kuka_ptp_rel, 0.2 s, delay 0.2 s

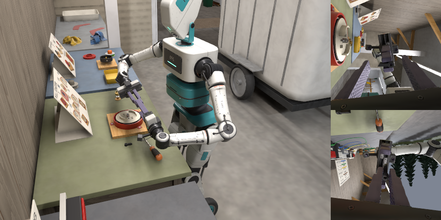R joints 60 39 -76 112 -56 25 -43, 397 105 1044, 0 99 -17, -96 5 26, 15. L joints 13 48 -22 96 150 -71 12, 404 130 1035, 0 -98 18, 26 17 95, 75. Torso joints 377. Base. Camera 873 1316 1745, -40 -77 -50, -89 46 0

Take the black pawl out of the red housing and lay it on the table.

R: PTP_REL {A1 1.97, A2 3.11, A3 2.39, A4 -1.32, A5 2.04, A6 9.74, A7 -3.82}
R: GRIP(7.3)
L: PTP_REL {A1 1.70, A2 -0.32, A3 3.33, A4 -5.23, A5 -2.29, A6 -9.90, A7 -2.03}
L: GRIP(128.0)
SET_torso({t1 -2.1})
